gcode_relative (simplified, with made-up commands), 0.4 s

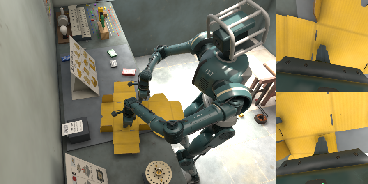R 449 -53 35, 17 21 -96, 1 -98 -22, 0. L 547 102 28, 17 0 -98, -1 -100 0, 0. Base. Camera 545 846 1148, -6 -67 -74, -100 7 2

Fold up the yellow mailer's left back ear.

T1 G91 G1 X-0.5 Y-2.1 Z12.1 A0.1 B-0.2 C0.0 S0.0
